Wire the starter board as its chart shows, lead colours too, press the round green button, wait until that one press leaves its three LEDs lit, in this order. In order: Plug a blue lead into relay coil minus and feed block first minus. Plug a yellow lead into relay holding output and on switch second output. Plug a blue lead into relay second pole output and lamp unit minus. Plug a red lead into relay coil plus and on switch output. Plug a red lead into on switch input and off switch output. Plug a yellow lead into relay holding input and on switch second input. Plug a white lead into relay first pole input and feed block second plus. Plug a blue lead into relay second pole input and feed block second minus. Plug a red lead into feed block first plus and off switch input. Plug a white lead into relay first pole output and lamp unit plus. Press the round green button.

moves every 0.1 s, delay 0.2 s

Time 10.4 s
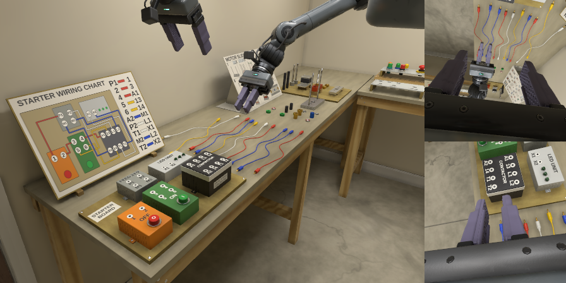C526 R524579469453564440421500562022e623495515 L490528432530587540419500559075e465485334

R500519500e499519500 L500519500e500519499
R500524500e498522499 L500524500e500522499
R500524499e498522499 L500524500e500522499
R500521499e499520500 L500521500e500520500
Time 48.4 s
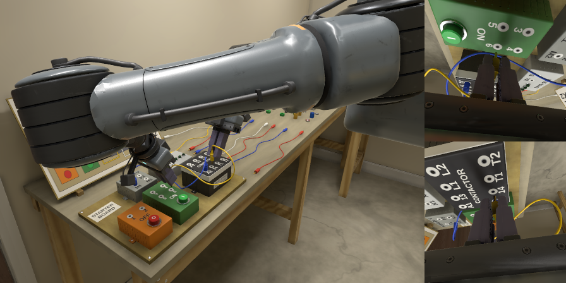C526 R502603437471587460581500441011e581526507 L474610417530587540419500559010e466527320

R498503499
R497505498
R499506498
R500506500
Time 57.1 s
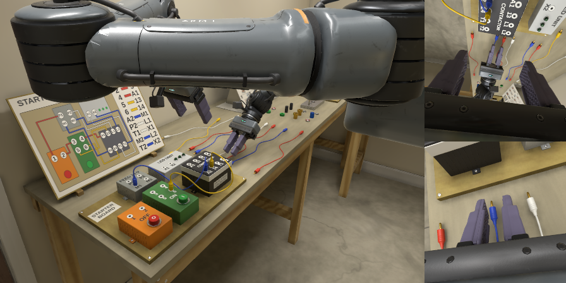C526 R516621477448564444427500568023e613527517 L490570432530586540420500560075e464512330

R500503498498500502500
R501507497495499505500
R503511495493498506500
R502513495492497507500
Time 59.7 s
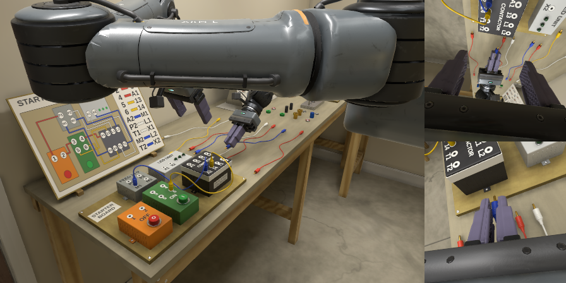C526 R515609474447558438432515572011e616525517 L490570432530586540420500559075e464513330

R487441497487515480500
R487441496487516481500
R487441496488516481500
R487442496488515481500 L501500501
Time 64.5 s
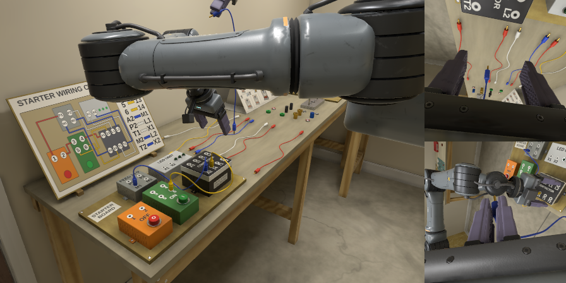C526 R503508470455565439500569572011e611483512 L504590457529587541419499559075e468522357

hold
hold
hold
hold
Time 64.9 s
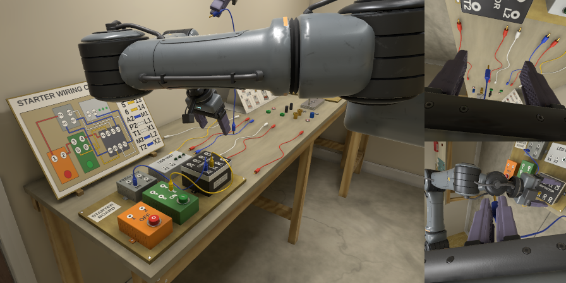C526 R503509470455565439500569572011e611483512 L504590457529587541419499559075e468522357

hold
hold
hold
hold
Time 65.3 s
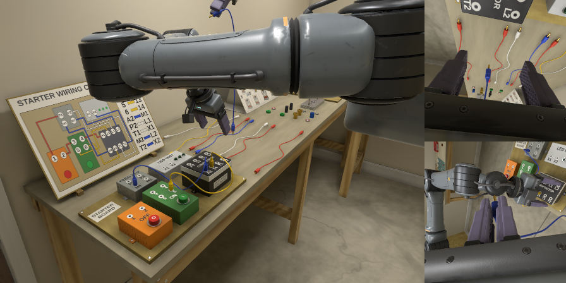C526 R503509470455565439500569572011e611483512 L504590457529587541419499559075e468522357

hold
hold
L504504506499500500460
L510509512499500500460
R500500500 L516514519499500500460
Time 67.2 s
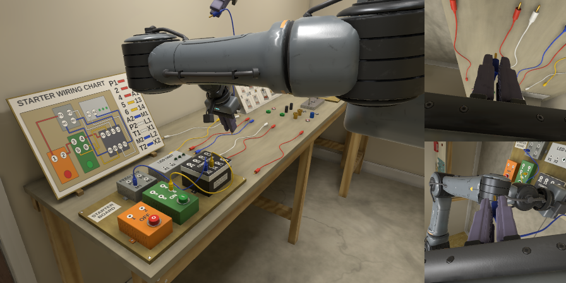C526 R503509470455565439500569572011e610484512 L517597474529588538419501559010e477525377

R499519507493516484500 L494471494
R499527510490522478500 L493462491
R499532511489526475500 L489458487
R500533511489528474500 L487461482
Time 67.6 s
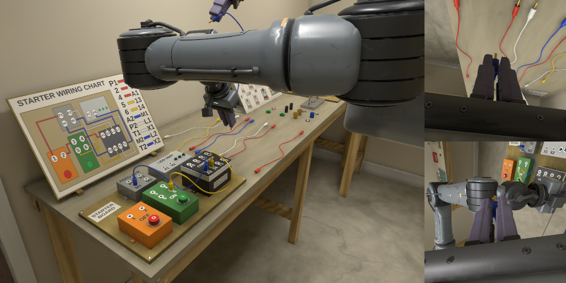C526 R502515473456568441526572564011e609486513 L515587472529588539419501559010e474519374

R499533512489529474500 L480471473e486483472
R499534512489530474500 L474482465e483489462
R499534511490531475500e491507500 L469490458501500499500e484496453
R500533512491532476500 L466495455
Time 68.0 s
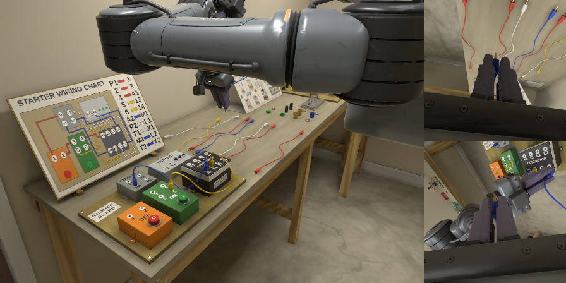C526 R502530478460575447574560529011e605491514 L508573462529588539419501559010e469512362

R500533512491532476500 L465497454
R499533512491532477500 L466498454500501500500
R499531511492532479500 L469498459
R500529510494529481500 L474498466501500500500
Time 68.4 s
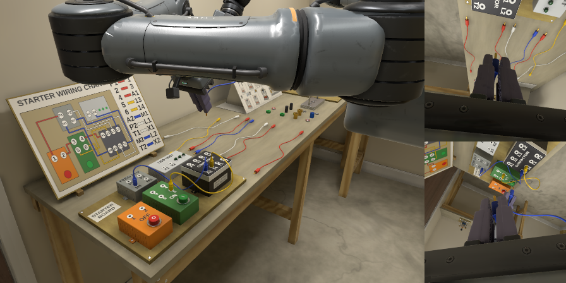C526 R502545483466582454594528480011e600496514 L493570442530587540419501559010e464512338

R500522508496522486500 L483499478
R500513505497514491500 L491499488
R500506503498507496500
hold
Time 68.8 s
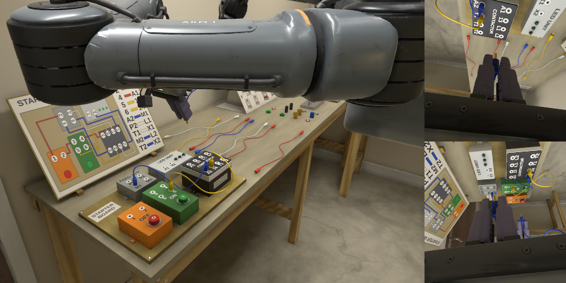C526 R502555487470586459584504446011e597499513 L484569430530586541419500559010e464513328

hold
hold
hold
hold
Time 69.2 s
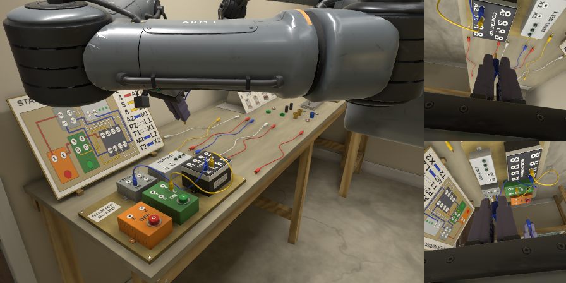C526 R502557487470586460580500441011e597500513 L483569429530587540419500559010e464512327

hold
R502503493 L497501504
R504508484 L493503511e498497510
R506515472 L489505519
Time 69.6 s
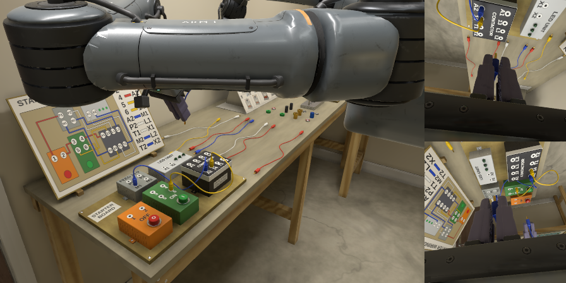C526 R502557487470586459580500441011e597500513 L483569429530587540419500559010e464512327

R509520462 L485505526
R511524455e504511502 L482507530
R512525453500500500500e500512500 L481508532
R511528456 L482515530
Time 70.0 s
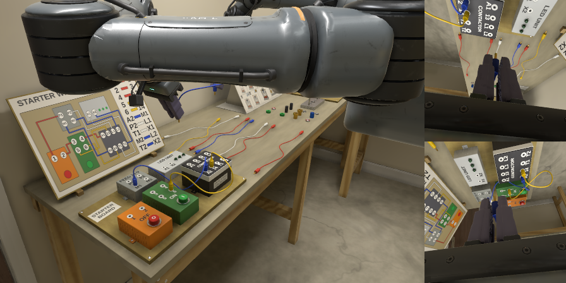C526 R506566471470587460580500441011e599505515 L476572440530587540420500560010e464512339

R509531462 L485524525
R507534472500499500500 L490536519e504512521
R505537482 L493547513e505518515
R503538487 L495551509e504524514
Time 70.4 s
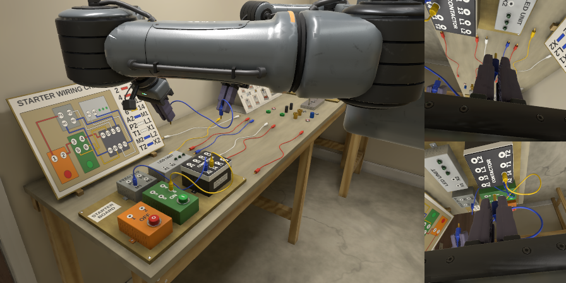C526 R509577455471587460581500441011e597511515 L470580450530587540420500560010e465514349

R502538491 L496551506e505525512
R501534494 L497545503e505521508
R501529497 L499535502
R501521499 L499523501
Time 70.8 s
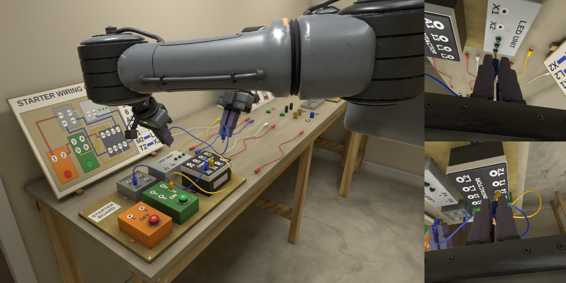C526 R511594450471587460581500441011e595520514 L468602454530587540420500560010e467523356

R501513500 L500514500
R499506500 L500506499
hold
R500500501
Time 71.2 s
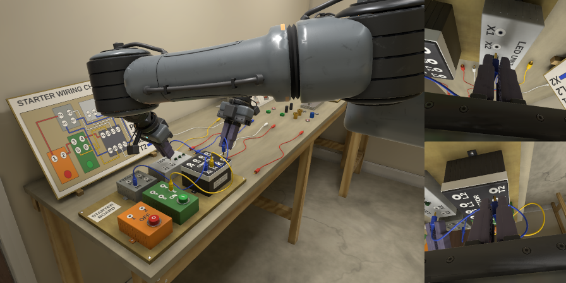C526 R511603449471587460581500441011e594525513 L468611454530587540419500559010e469529358

hold
L500500500
hold
R499501499 L500502500
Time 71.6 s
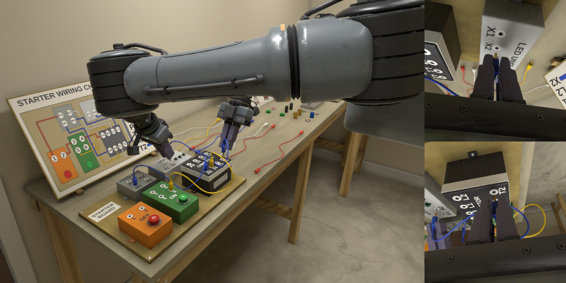C526 R511603449471587460581500441011e594525513 L467611454530587540419500559010e469529358

R498505497 L500504500
R498507497 L499506500
R499507499 L499506500
R500505500 L500505500
R501504500500500499500 L501505499
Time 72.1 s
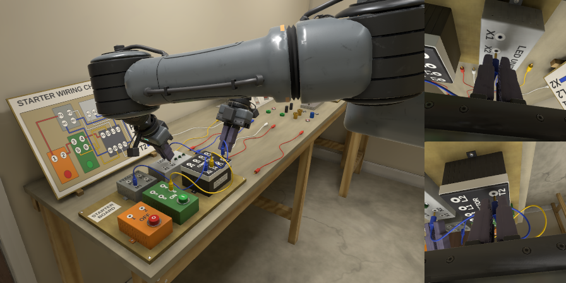C526 R510604448471587460581500441011e593526512 L467613454530587540419500559010e469530359

R501504500 L500504499499499500500
hold
hold
R502505500 L500505499
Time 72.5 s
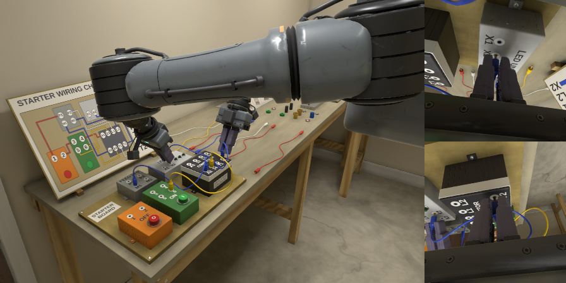C526 R510606449471587460581500441011e593527512 L467614454530587540419500559010e470531359

R502508500501500499500 L501508498
R503511500501500498500 L501511497498500501500
R505511500501500497500 L502513495497500501500
R506513500 L502514494
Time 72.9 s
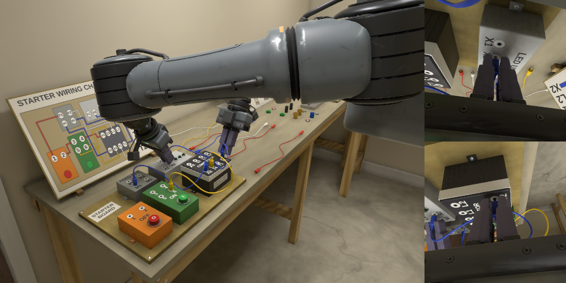C526 R510607449471587460581500441011e593528512 L467616454530586540419500559010e470531359

R507514500502501497500 L502513493497500500500
hold
R506509499 L502511494
R503505499501499499500 L501507497499499501500
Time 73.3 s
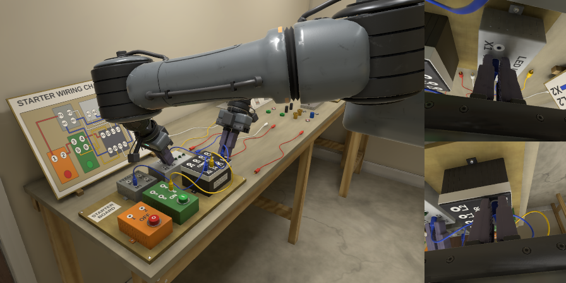C526 R510609449471587460581499441011e593529512 L467617454530587540419501559010e470532360

R500502499500499501500 L500502500500500501500
R500501499 L499501500500500501500
hold
hold
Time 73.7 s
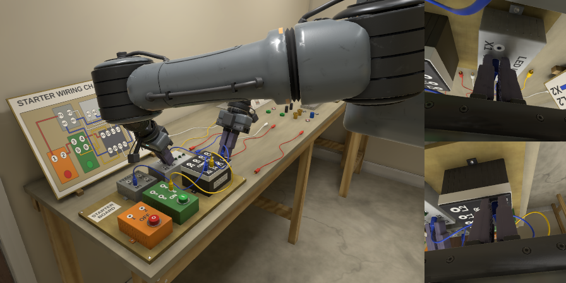C526 R510609449471587460581500441011e593529512 L467617454530586540419500559010e470532359

L500500500500500500500
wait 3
R500501499500500500510 L500500500500500500510
R500501499500500500507 L500500500500500500507
hold
hold
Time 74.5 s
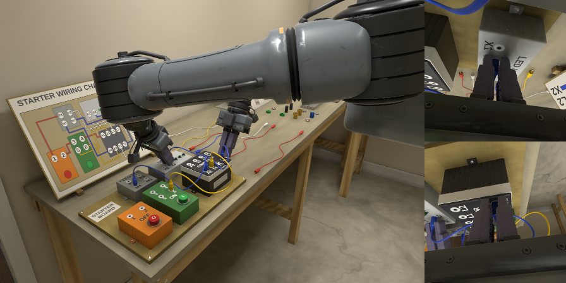C526 R510609449471587460581500441011e593529512 L467617454530587540419501559010e470532360

hold
hold
R500499501
R500498501 L499499499
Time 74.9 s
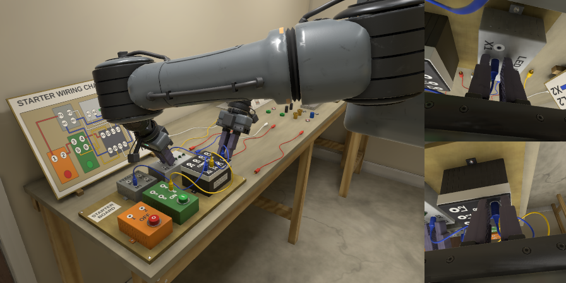C526 R510609448471587460581500441018e593529512 L467617454530586540419500559017e470532360

R501495502 L497496498
R504489505 L495489495
R506480509500498501505 L494480492
R506472511502493504500 L494469491
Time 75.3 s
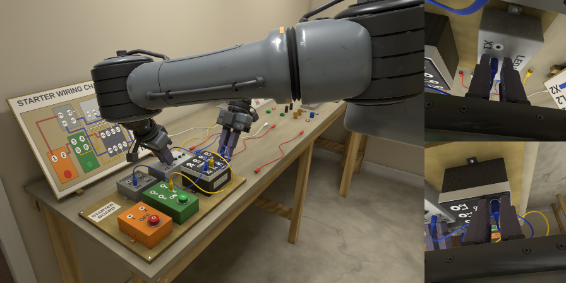C526 R511606450471587460581500441018e594527512 L466614453530587540419500559017e469530358

R504467511504486508500 L495459492
R502463510506477513500 L496449496
R500465511508470517500 L498443498500500500500
R498474513510466520500e513483504 L501441500
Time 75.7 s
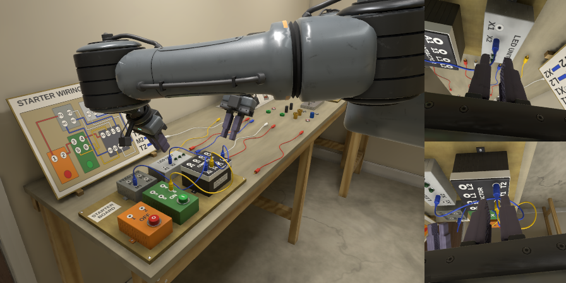C526 R513594454469586459589510455019e599522515 L464600450530587540419500559017e467525353

R498485515511465522500e515487504 L503446498500500500540e497471495
R498495518511465523500 L507458495500500500540
R498501519512466523500 L511472493499500500540
R499504519512466523500 L516488490499500500540
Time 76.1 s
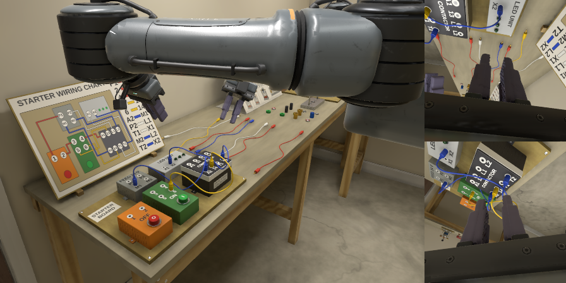C526 R512584461464581454587546514023e607514517 L465573449529587541419499559018e465511349

R498504519512466523500 L519497487500500500540
R498507518513467524500 L520500486500500499528
R498512517513467525500e506500500 L519500486
R499518517514468525500e504501500 L519501487
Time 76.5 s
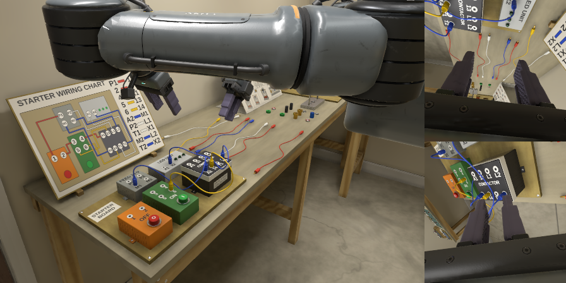C526 R511586469461577450547564561023e611515518 L473570443529587540419500559071e464511342

R498522516515469526500 L519501487
R498525515515469526500 L520500486500501500500
R499528514515469526500 L520500486
R499532513515470527500 L519500487
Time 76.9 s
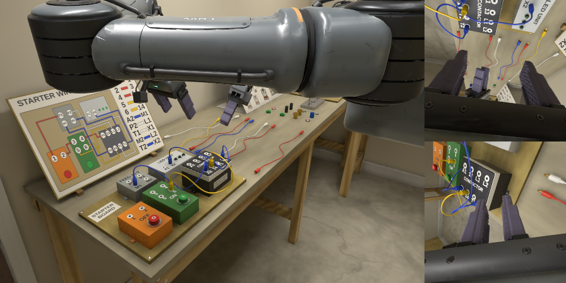C526 R511594476457573446494557582023e612515518 L481570438529587540419500559075e464512338

R499537510515471527500 L517500488500500500500
R499541507515472526500 L513500491
R499539505513477523500 L508500494
R500530504510484517500 L504500497
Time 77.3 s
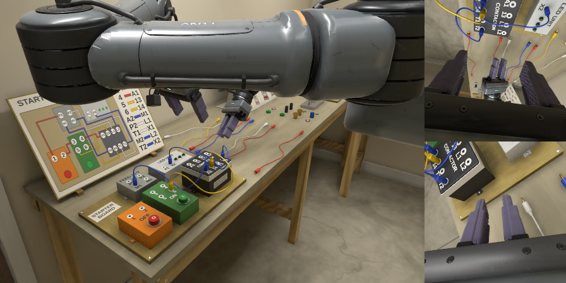C526 R510611481454567441435520573023e608523517 L489570432529587540419499559075e464514331

R500518502506490510500 L502500499
R499507501503495504500
R500502501501499501500
R501500500
